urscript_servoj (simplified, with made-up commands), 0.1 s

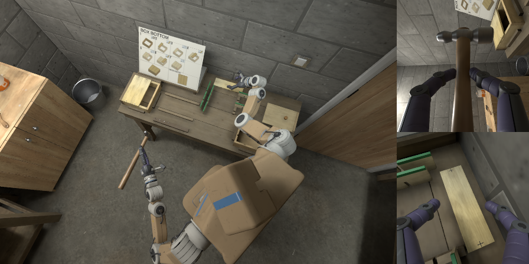R joints 41 4 76 77 -24 -83 37, 483 -563 84, 66 4 -75, 4 -100 -2, 68, tips 0 -43 146, 0 42 147. L joints 7 30 -30 121 6 -24 26, 500 152 276, 90 -43 -1, 0 0 -100, 15, tips 0 16 146, 0 -16 146. Torso joints 578. Base. Camera 93 139 1385, 23 -22 -95, -71 -70 -1
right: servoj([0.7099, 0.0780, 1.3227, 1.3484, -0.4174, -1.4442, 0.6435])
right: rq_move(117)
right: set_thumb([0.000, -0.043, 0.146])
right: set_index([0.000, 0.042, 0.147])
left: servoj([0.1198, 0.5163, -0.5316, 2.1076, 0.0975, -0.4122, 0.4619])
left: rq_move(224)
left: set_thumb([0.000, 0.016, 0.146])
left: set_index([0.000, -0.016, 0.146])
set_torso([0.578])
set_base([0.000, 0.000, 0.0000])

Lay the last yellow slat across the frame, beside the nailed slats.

right: servoj([0.7564, 0.1699, 1.3879, 1.1860, -0.4918, -1.4845, 0.5309])
right: rq_move(116)
left: servoj([0.1188, 0.5150, -0.5313, 2.1075, 0.0998, -0.4080, 0.4621])
left: rq_move(254)
left: set_thumb([0.000, -0.009, 0.133])
left: set_index([0.000, 0.024, 0.120])
set_base([0.000, 0.000, -0.0001])
